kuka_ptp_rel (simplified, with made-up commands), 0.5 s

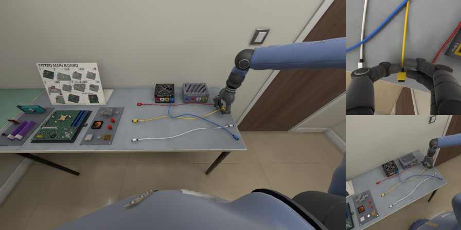R joints 109 53 -122 116 -69 2 134, 674 -342 843, 2 2 -100, 96 28 3, 6, tips 0 -16 158, 15 9 159, -15 16 161. Torso joints 639. Base. Camera 132 -8 1450, 63 0 -77, -1 -100 0

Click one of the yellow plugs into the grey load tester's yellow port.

PTP_REL {A1 1.32, A2 -3.93, A3 -0.27, A4 -0.03, A5 0.57, A6 2.23, A7 -25.78}
GRIP(0.0)
SET_thumb({thumb_x 0.0, thumb_y 4.6, thumb_z -2.1})
SET_index({index_x 0.0, index_y -2.9, index_z -1.3})
SET_middle({middle_x 0.0, middle_y -3.0, middle_z -2.1})
SET_torso({t1 -0.9})
